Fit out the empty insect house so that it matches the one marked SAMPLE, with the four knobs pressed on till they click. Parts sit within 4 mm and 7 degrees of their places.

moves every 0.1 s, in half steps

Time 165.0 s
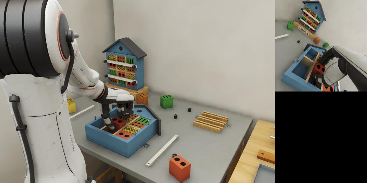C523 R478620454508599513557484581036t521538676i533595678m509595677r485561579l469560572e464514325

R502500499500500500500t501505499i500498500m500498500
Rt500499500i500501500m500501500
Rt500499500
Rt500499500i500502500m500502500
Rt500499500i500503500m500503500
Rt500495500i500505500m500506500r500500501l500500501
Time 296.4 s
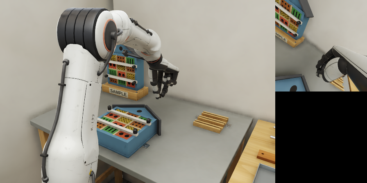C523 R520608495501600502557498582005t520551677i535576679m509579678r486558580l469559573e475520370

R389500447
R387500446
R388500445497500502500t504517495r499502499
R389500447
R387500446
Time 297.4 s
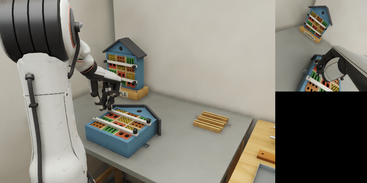C523 R461609469501600502558498582005t521551677i535576679m509579678r485561580l469559573e463513341

R441510470
R466514482
R484514491
R496508498
R502504499t504515495m499494497l500500499
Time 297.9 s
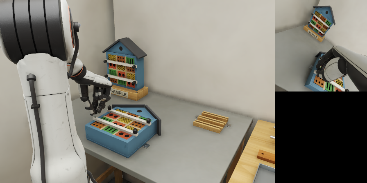C523 R454612466500600500558499582005t521551677i535576679m509579678r485561580l469559573e462513341

Rt504513497i497491497m499495498
hold
hold
Rt503513496
hold
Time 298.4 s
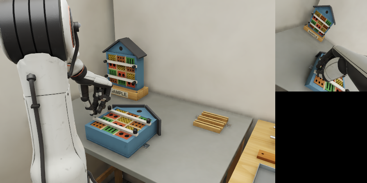C523 R454612466500600500557500582005t522551677i534577679m508579678r485561579l468559572e462513341

hold
Rt503514495
Ri497490496m500495497
R502500499t503514496i497489496
Rm500494497
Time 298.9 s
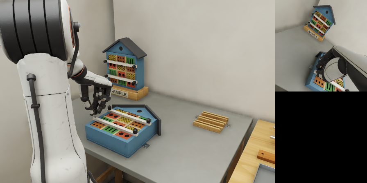C523 R454612466500600500557500582005t521551677i534576679m509578677r485561579l468559572e462513341

Rt503515496m500495498
Rt503516495
hold
Rt503518494i497488495m500493497l501500501
R499500496t504523492i496485494m499491495
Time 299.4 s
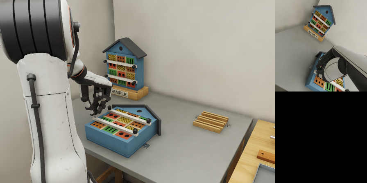C523 R454612466500600500557500582005t521551677i534576679m509579677r485561579l468559572e462513341

R498500494t504524492m499490495
R498502494l501500500
Rm500491496
R500504500
R500506500
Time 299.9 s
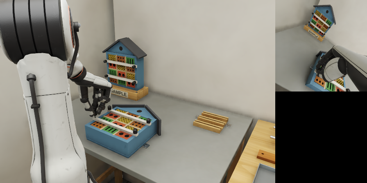C523 R454613465500600500557500582004t521552677i534576679m509578677r485561580l469559572e462513341

R501508497t504521493i497486495m500492497
R501508497t504519494i497487495m500493497
R502508499
R502510499
R502508499
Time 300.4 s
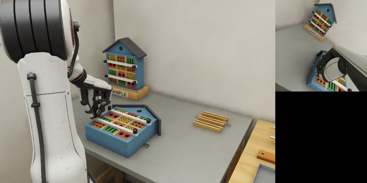C523 R454615465500600500557500582005t521551677i535576679m509579678r485561580l469559572e462513342

R501508497
R501508497
R502512499t504522493i496487495m499491496
R502514499t504524491i496485494
R502518496t505527490m499490495
